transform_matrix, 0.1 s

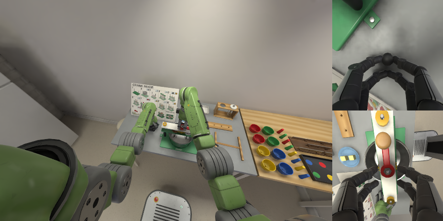R 542 -1 217, 0 0 -100, -100 6 0, 43, tips 18 -30 147, 18 30 147, -18 30 147, -18 -30 147. L 587 243 16, 0 0 -100, -70 71 0, 18, tips 18 16 146, 18 -17 146, -18 -5 142, -18 5 142. Base. Camera 111 18 831, 64 14 -75, 22 -98 0
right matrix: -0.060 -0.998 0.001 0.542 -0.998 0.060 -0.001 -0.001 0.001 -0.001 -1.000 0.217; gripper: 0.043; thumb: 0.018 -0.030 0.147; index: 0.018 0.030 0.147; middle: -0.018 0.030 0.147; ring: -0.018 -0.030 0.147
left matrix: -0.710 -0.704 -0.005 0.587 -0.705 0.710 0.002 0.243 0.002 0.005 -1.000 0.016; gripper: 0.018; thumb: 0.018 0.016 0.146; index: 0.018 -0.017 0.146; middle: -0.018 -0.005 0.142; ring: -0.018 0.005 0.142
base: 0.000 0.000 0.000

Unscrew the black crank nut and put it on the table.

right matrix: -0.060 -0.998 0.001 0.542 -0.998 0.060 -0.001 -0.001 0.001 -0.001 -1.000 0.218; gripper: 0.044
left matrix: -0.709 -0.705 -0.004 0.587 -0.705 0.709 0.002 0.243 0.001 0.005 -1.000 0.015; gripper: 0.003; thumb: 0.018 0.015 0.146; index: 0.018 -0.015 0.146; middle: -0.018 -0.004 0.142; ring: -0.018 0.004 0.142
